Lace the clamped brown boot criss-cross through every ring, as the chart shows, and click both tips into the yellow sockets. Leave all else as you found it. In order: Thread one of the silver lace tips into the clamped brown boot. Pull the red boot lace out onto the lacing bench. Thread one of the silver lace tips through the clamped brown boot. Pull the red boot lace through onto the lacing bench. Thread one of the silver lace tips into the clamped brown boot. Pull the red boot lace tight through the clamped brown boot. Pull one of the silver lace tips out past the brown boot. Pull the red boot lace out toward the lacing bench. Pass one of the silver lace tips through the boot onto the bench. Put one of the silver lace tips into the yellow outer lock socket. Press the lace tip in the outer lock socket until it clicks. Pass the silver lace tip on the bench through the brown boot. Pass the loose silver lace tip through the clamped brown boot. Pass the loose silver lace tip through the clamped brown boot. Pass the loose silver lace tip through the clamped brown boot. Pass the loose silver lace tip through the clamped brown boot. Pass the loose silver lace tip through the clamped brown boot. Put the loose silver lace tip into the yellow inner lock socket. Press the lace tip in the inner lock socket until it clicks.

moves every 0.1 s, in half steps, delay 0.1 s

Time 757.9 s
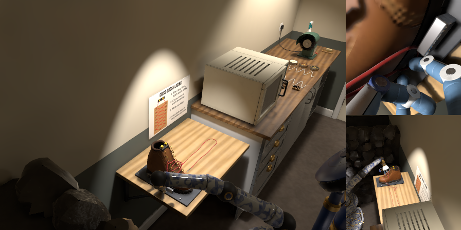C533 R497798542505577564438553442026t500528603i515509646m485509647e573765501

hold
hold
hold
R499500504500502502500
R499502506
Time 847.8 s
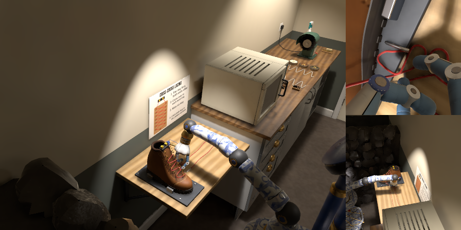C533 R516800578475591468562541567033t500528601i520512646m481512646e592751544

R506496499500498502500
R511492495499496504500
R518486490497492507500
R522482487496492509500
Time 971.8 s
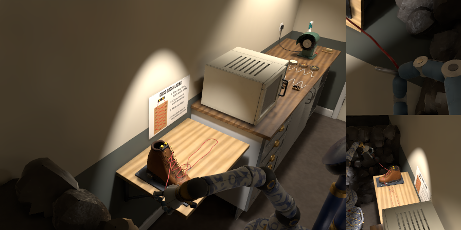C533 R497746464447576538442500419062t500400633i509498630m491500630e601717476

hold
hold
hold
hold
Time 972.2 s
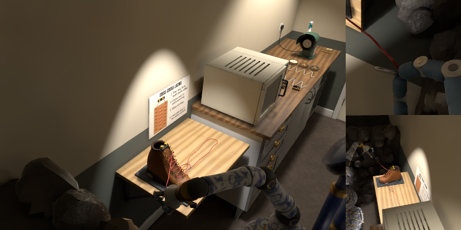C533 R497746464447576538442500419062t500400633i509498630m491500630e601717476

R499488504500500502500
R498472509501498506500
R497452515505496511500
R495434522506492517500
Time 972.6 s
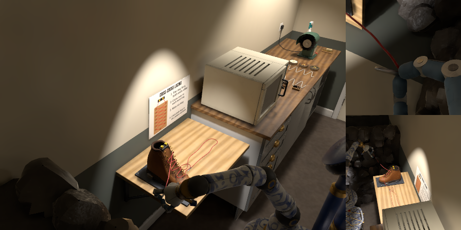C533 R497743465445575538443499418062t500400633i509498630m491500630e601717476

R493424524506492519500
R492422527505492519500
R491422525507492521500
R493422524507492521500
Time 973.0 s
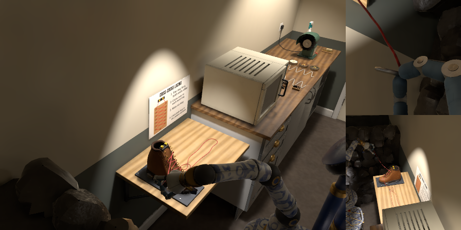C533 R495727470434565537448495415062t500400634i509498630m491500630e606714478

R493424524507494521500
R490424527507494521500
R483428533507492521500
R474434539509490522500
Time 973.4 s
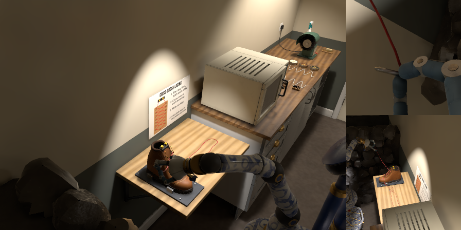C533 R493711475423553536453492412062t500400634i509498630m491500630e609712480

R465442545512488524500
R460448548512488524500
R456454549512488524500
R454458550512488524500
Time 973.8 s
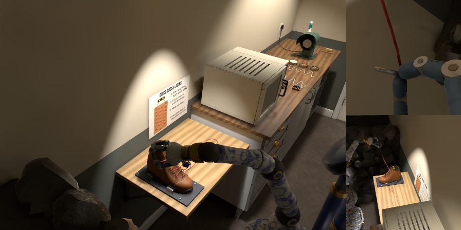C533 R485699484413537533462492408062t500400634i509498630m491500630e610711484

R454458550512488524500
R452458550514488524500
R450466549514488524500
R447478547511488522500
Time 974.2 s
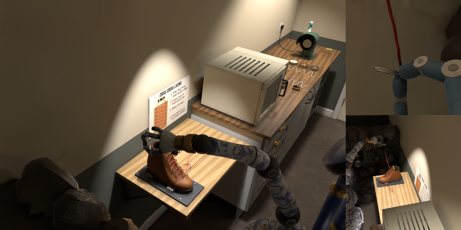C533 R475689495406519528471495405062t500400634i509498630m491500630e607712488

R445490546510486518500
R442502542510486516500
R442506540509486514500
R445506535508488515500
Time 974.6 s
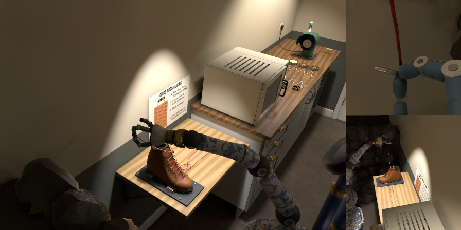C533 R463688503402506520480499402062t500400634i509498630m491500630e599717494

R456506531507490513500
R468504522506494509500
R484500512503496505500
hold
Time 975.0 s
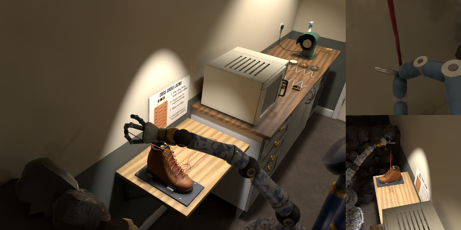C533 R455688509401498514486502401062t500400634i509498630m491500630e591724499

hold
hold
hold
hold
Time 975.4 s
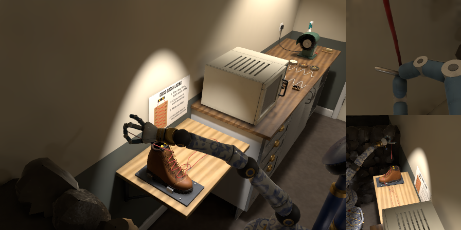C533 R454688509401497513487502401062t500400634i509498630m491500630e590725500

hold
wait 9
R500502500
R498512499498502499500
R495526495497504497500
